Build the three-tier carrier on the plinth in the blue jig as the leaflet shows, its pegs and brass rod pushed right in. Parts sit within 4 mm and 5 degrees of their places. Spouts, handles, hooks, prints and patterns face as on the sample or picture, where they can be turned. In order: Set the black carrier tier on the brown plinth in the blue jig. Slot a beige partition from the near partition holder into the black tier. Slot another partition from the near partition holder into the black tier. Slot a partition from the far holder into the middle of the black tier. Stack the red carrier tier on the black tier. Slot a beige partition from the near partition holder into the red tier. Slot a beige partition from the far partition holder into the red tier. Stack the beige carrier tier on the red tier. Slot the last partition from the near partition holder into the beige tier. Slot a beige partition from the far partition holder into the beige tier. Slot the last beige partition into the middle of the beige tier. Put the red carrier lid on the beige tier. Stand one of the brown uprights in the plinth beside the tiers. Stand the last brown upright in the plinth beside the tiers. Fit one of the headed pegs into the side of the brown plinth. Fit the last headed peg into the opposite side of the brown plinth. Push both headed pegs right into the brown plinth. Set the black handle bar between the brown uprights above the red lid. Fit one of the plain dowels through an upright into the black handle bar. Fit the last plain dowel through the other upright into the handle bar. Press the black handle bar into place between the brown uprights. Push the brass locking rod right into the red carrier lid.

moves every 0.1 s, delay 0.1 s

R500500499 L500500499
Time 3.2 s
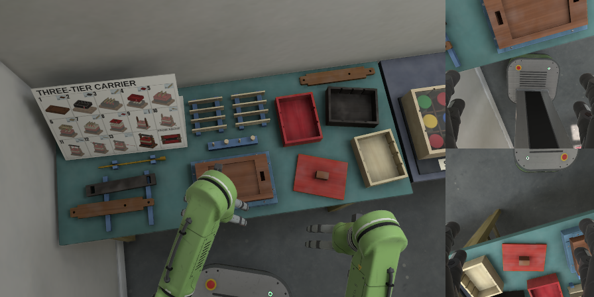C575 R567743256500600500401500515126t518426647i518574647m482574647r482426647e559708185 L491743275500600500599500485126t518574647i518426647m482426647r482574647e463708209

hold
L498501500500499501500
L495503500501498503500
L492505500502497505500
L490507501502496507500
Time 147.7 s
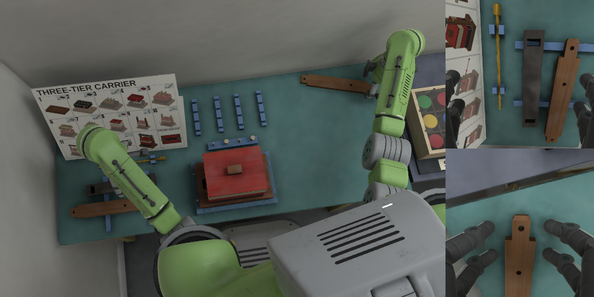C575 R617797383500600500490500401052t518466647i518533647m482534647r482466646e598738308 L426775309500600500515500401126t518574647i518426647m482426647r482574647e475738255

R493510500500504500500t500499500i500503500m500502500r500498500
R496511500
R499506501t500502501i500498501m500498501r500502501
R500503499t500505501r500504501
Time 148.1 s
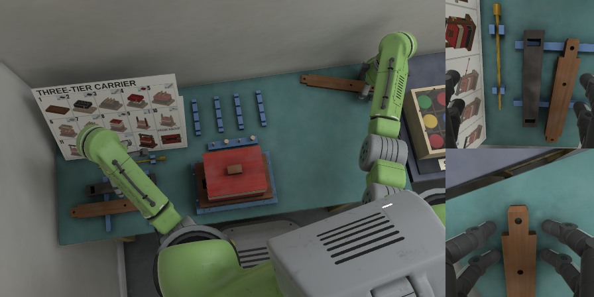C575 R614800383500600500484500401049t518467646i518532646m482532646r482468646e597739308 L426775309500600500515500401126t518574647i518426647m482426647r482574647e475738255

R500501499t500505500
Rt500506500i500495500m500495500r500504500
Rt500506499i500495500m500495500r500505500
Rt500506500i500495500m500495500
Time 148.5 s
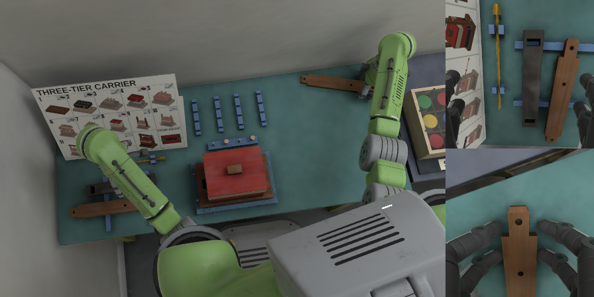C575 R614801383500600500485500401037t518474647i518527647m482527647r482472647e597739308 L426775309500600500515500401126t518574647i518426647m482426647r482574647e475738255

Rt500505500i500495500m500501500r500500499
Rt500505500i500495500m500500499r500499500
Rt500505500i500495500
Rt500505500i500495500
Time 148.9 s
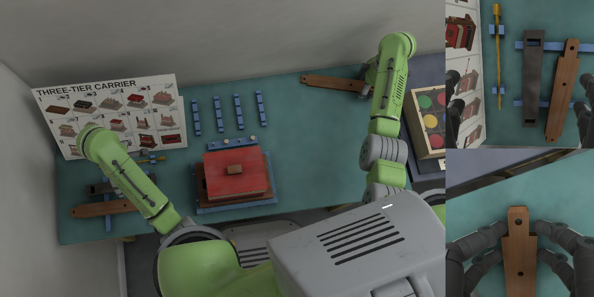C575 R615801383500600500485500401026t518480647i518522647m482527646r482472646e597739308 L426775309500600500515500401126t518574647i518426647m482426647r482574647e475738255

Rt500505500i500495500m500501500
Rt500500499i500495500
Rt500505498i500494498m500495499r500506499
Rt500514494i500481492m500481495r500520494
Rt500522490i500471485m500470489r500531488
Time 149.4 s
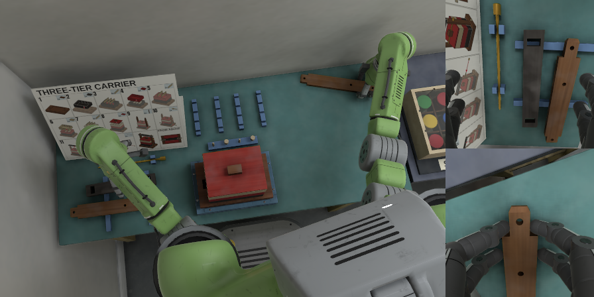C575 R614801383500600500485500401020t518483647i518518647m482528646r482472647e597739308 L426775309500600500515500401126t518574647i518426647m482426647r482574647e475738255

Rt500524488i500467483m500467486r500533486
R500497498i500468483
R500492498
R500483499t500522489
